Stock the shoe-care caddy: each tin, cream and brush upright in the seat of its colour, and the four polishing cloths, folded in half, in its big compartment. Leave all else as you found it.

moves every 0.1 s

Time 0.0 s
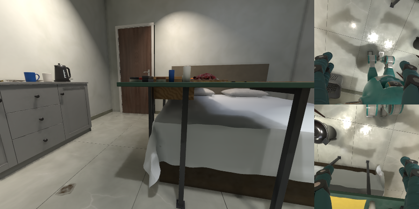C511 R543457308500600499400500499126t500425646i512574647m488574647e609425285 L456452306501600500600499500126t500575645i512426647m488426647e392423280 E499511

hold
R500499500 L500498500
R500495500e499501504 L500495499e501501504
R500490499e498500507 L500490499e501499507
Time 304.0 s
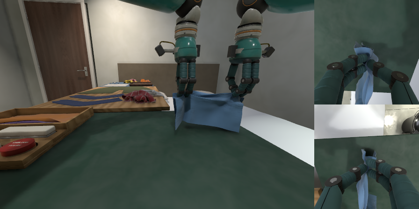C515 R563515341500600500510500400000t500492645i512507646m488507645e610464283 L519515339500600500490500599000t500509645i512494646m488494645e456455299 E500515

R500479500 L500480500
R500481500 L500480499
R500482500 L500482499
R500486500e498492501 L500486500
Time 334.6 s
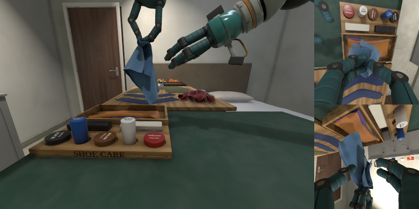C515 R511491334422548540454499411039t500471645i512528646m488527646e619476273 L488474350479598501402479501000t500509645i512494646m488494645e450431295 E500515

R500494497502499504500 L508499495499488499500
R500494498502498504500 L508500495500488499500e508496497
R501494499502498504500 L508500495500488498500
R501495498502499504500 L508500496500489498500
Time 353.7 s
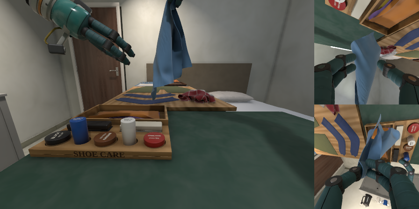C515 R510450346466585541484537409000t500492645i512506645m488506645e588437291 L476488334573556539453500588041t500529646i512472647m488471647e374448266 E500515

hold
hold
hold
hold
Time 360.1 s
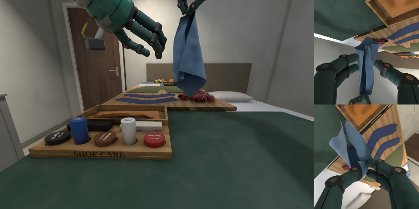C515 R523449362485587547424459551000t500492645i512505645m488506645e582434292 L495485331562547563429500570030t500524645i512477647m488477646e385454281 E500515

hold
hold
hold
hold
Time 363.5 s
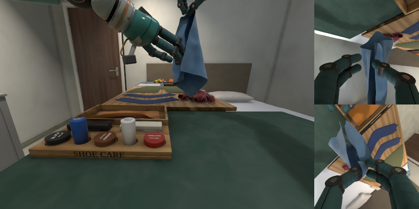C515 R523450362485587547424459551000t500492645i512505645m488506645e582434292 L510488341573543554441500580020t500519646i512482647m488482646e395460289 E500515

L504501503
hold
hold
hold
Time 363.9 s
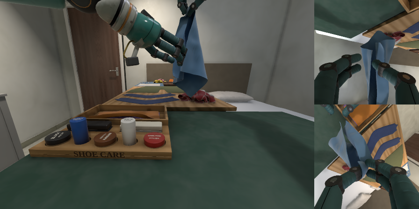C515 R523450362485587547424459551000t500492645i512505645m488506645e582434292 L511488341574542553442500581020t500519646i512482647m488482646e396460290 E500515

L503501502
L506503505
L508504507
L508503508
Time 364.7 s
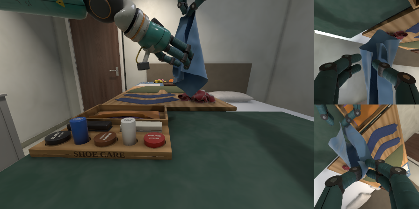C515 R523450362485587547424459551000t500492645i512505645m488506645e582434292 L517491346574542553442500581020t500519646i512482647m488482646e402462293 E500515

L507502505
L507503505
L507503504e508498504
L506502503e507498503
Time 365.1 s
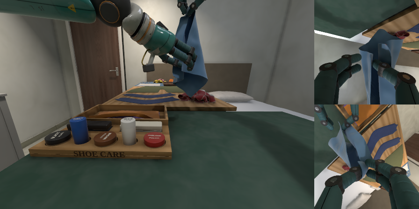C515 R524452361485587547424459551000t500492645i512505645m488506645e583437291 L521495347574542553442500582020t500519646i512482647m488482646e406465295 E500515

L504500502
hold
L500501500
hold
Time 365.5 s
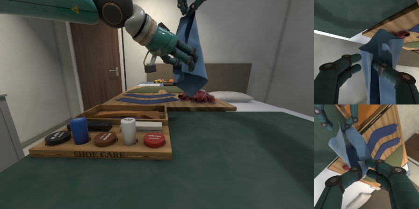C515 R523450362485587547424459551000t500492645i512505645m488506645e582434292 L520492348574542553442500581020t500519646i512482647m488482646e406463296 E500515

hold
hold
hold
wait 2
Lt500493500i500507500m500507500
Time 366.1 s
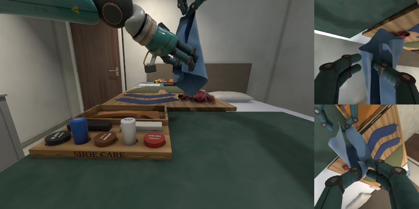C515 R523450362485587547424459551000t500492645i512505645m488506645e582434292 L520492348574542553442500581020t500519646i512482647m488482646e406463296 E500515

Lt500488499i500513498m500512498
Li500513497m500512498
Lm500509498
hold
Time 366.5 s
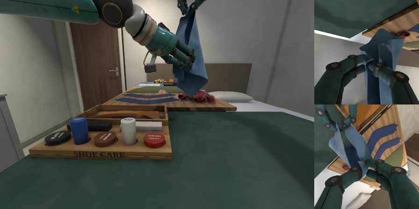C515 R523450362485587547424459551000t500492645i512505645m488506645e582434292 L520492348574542553442500581000t500508645i512494645m488493645e406463296 E500515

hold
hold
hold
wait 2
R500500500499502501500 L499500500
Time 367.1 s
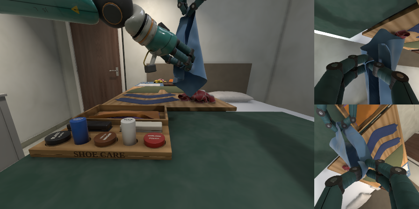C515 R523450362485587547424459551000t500492645i512505645m488506645e582434292 L520492348574542553442500581000t500509645i512494645m488494645e406463296 E500515

R500500500499504502500 L498499500499500500500
R500500499499506503500 L497499500499501501500
R500500499499508504500 L497499500
R500500499498509505500 L496499500499501501500
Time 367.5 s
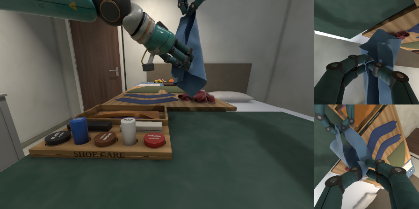C515 R523450362485587547431457558000t500492645i512505645m488506645e582434292 L519492348574543552442500582000t500509645i512494645m488494645e405461295 E500515

R500500500498510506500 L496499500499501501500
R499500500498510506500 L496498501500501501500
R500500499498510505500 L496498500499501501500
R500500499498510505500 L496498500499501501500
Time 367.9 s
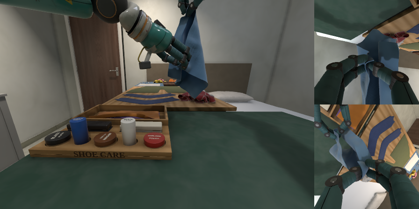C515 R523450362485587546445454570000t500492645i512505645m488506645e582434292 L517491348574545550444500583000t500509645i512494645m488494645e404459294 E500515

R500500499499510505500 L496499500499501501500
R499501499499510505500 L496499500499502502500
R500500499498510505500 L496498500
R500500500498510505500 L496498500500501501500
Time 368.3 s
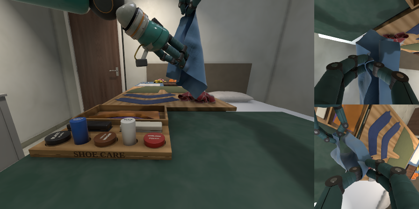C515 R523450361486587546460452578000t500492645i512505645m488506645e582434292 L516490348574547548445500584000t500509645i512494645m488494645e403456294 E500515

R500500500498510505500 L495499500499501501500
R500500499498510505500 L495499500499501501500e498488497
R500500499498510506500 L496499500499501501500e499491498
R500500499499510506500 L497499500499502501500e498494498
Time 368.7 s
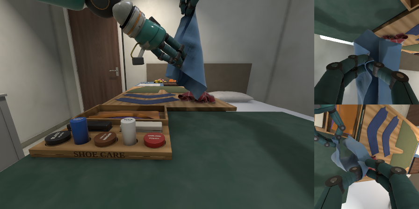C515 R522450361486587546476452584000t500492645i512505645m488506645e582435293 L514490348574549546447500585000t500509645i512494645m488494645e402452293 E500515

R500500499499510505500 L496499501e498494498
R500499499498510505500 L496498500500501502500e499493498
R499500499498510505500 L496498499500501502500e499494498
R500500500498510505500 L496498500499501501500
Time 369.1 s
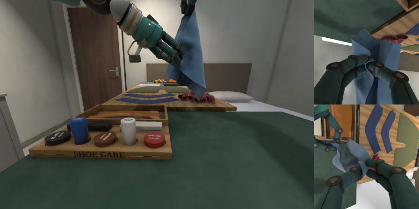C515 R522450360486587546493452588000t500492645i512505645m488506645e582435293 L512489348574550545448499586000t500509645i512494645m488494645e402450292 E500515

R500501500498510505500 L495500500499501501500
R500500500498510505500 L496499500499502501500
R499499499499510505500 L496498500499502501500
R500499499499510506500 L496498500499501501500
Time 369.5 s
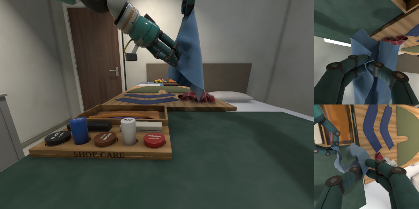C515 R522450360487588546508454589000t500492645i512505645m488506645e582435293 L510489348574552543450500587000t500509645i512494645m488494645e401448291 E500515

R500500499498510506500 L496498500500501501500
R500501499498510505500 L496498500500501501500
R500501499498509505500e501498499 L496499500499501501500
R500500499498509505500 L496499500499501502500
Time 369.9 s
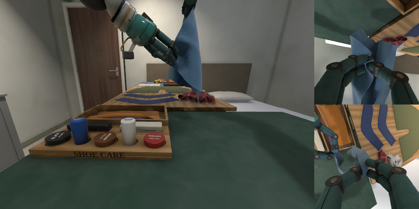C515 R522450360486588546526459587000t500492645i512505645m488506645e582435293 L508488348574553541451500587000t500509645i512494645m488494645e400447290 E500515

R500499499498510505500 L496499500499501502500
R499500500498510505500 L496498500499502501500
R499500500499510505500 L496499500
R500500499499510505500 L495499500499501501500
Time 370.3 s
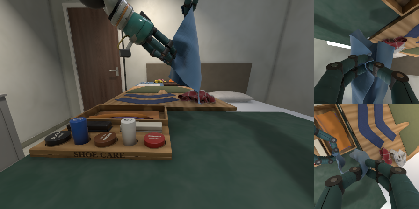C515 R522450360487588546540463584000t500492645i512505645m488506645e582435293 L507488348574555539453500588000t500509645i512494645m488494645e399447289 E500515

R500500499498510506500 L494498500499501502500
R498502498498510506500 L492496500499501502500
R497503497498510505500 L489495500499500503500
R496503497498510504500 L487494501498500503500
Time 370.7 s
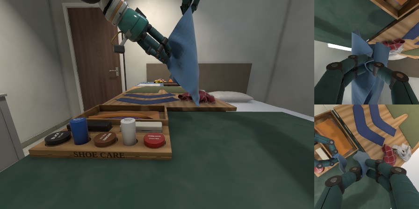C515 R521451359486588545557469576000t500492645i512505645m488506645e582435293 L503486348572559538454500589000t500509645i512494645m488494645e397447288 E500515

R496503497498510505500 L487493500498501504500
R496504497498510505500 L487494500498501504500
R497503497497510505500 L488494500499501503500
R496503496497510505500 L488494500499500503500
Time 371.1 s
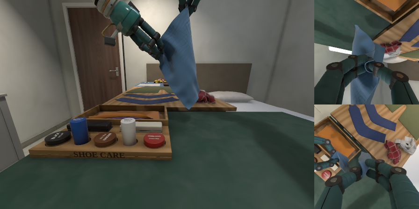C515 R520452357487589544570477568000t500492645i512505645m488506645e581436293 L497484348569563535455500589000t500509645i512494645m488494645e395446286 E500515

R496503496498510505500e500497499 L487494500498500503500
R496503497498510505500e500498499 L487494501498500504500e496493496
R497503497498510505500 L487494500498501504500e497494496
R496503497498510505500 L487493500498501503500e498494496
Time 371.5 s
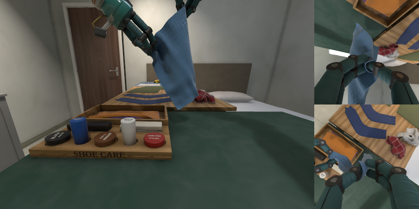C515 R518453356487589544581484557000t500492645i512505645m488506645e581435293 L491481349566567533455500589000t500509645i512494645m488494645e393443285 E500515

R496504497498510505500 L487495500498500503500e497495496
R496503497498510505500 L487494500498500504500e498496497
R496502496498510505500 L487492500499501504500
R496504496498510505500 L487495500498501504500
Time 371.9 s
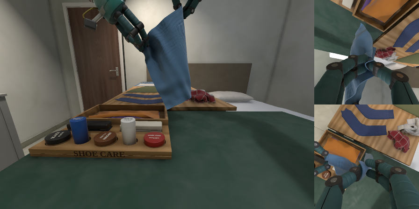C515 R517457354487589543589492544000t500492645i512505645m488506645e582439293 L487481348563572531456500590000t500509645i512494645m488494645e393444283 E500515

R496503497498510505500 L487494501498500503500
R496503497498510505500 L487494500498500503500
R496504497498510505500 L487494500498500503500
R496503497498510505500 L488494500499501504500
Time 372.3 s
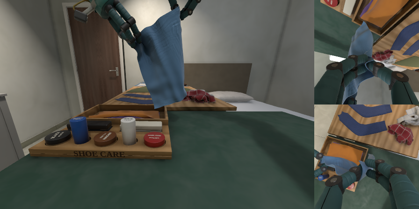C515 R516459352487590542595500530000t500492645i512505645m488506645e581440293 L481479348559575529456500590000t500509645i512495644m488494645e392443281 E500515

R496503497498510505500 L488494500499501504500
R496503497498509505500 L487494500498500503500
R496503497497510505500 L487494500498500503500
R496503497498509505500 L488494501498500503500
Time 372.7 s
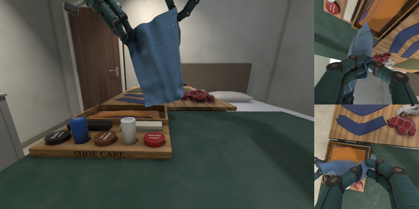C515 R514460351486590541598507518000t500492645i512505645m488506645e581440294 L476476348556578527457500590000t500509645i512495644m488494645e391442280 E500515

R497503497498508504500 L489495501499500503500
R498502498499506503500 L492496500499501503500
R498501499499505502500 L495497500
L498499500
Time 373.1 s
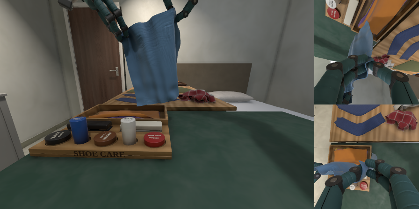C515 R513461350486590541599512508000t500492645i512505645m488506645e580441294 L472475348553581525457500590000t500509645i512495644m488494645e391441280 E500515

R500500500
hold
hold
hold
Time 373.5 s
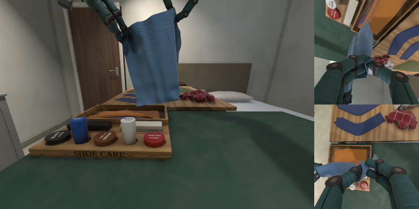C515 R513461350486590541599512507000t500492645i512505645m488506645e580441294 L472475348553581525457500590000t500509645i512495644m488494645e391441280 E500515

hold
hold
hold
hold
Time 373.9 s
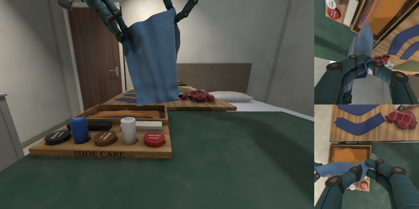C515 R513461350486590541599512507000t500492645i512505645m488506645e580441294 L472475348553581525457500590000t500509645i512495644m488494645e391441280 E500515

hold
hold
hold
hold
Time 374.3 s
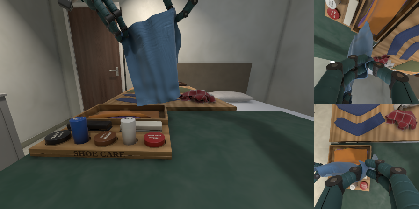C515 R513461350486590541599512507000t500492645i512505645m488506645e580441294 L472475348553581525457500590000t500509645i512495644m488494645e391441280 E500515

hold
R498501499499501501500 L497499500501501501500
R495503499497502502500 L493499500501502503500
R492504499495503503500 L489498500501504505500
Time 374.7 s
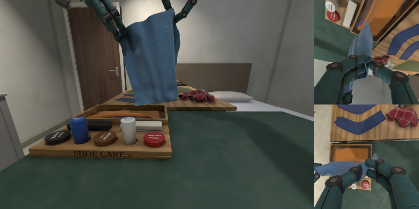C515 R512462350485591539599514505000t500492645i512505645m488506645e579441294 L470474348551582525459498591000t500509645i512495644m488494645e391440279 E500515

R489505499494505504500 L487498501502505507500
R488506499494505505500 L486498501503505508500
R488506499494505505500 L485498500503506508500
R488506499494506505500e492499502 L485498500502506508500
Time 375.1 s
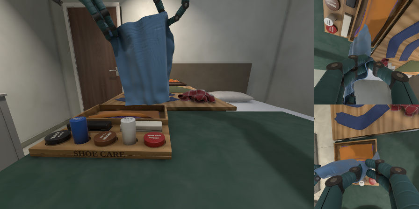C515 R507464349482593532598520497000t500492645i512505645m488506645e575443296 L465474348545586524467491594000t500509645i512495644m488494645e391439279 E500515

R488506499493506504500e490500502 L485497500502506508500
R488506498493505504500e489501503 L485498500503506509500
R488507498494505505500e491505504 L484498500503506509500
R488505499494505505500e491505503 L485497500503505508500
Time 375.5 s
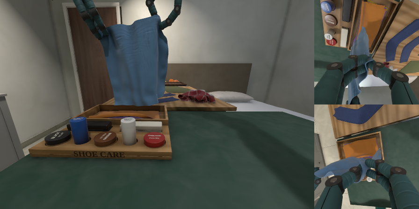C515 R501464349478594525596526487000t500492645i512505645m488506645e570440298 L457470349536590524477484596000t500509645i512495644m488494645e390435279 E500515

R489506499493505505500e491504503 L485498500502505508500
R488505499494505505500 L485497500502506508500
R488508499494506505500 L485500500502506508500
R489506499494505504500 L485498500503505508500
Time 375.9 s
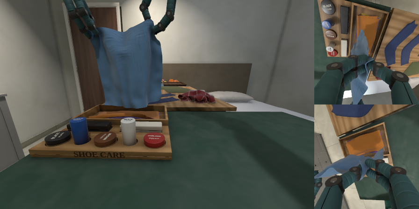C515 R495467349473595518592531476000t500492645i512505645m488506645e567443299 L450470349527593524487478597000t500509645i512495644m488494645e390434278 E500515

R490505499494505504500 L486498500503505507500
R492504499495504503500 L490498500502504505500
R494503499497502502500 L493499500501503504500
R497501499499501501500
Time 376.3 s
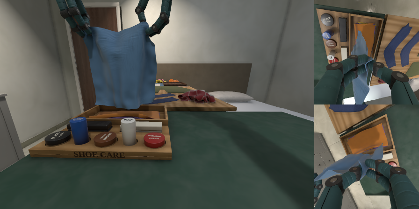C515 R492469348470594512589533469000t500492645i512505645m488506645e564444300 L445469349520594526495475597000t500509645i512495644m488494645e389433277 E500515

L499500500
hold
hold
hold
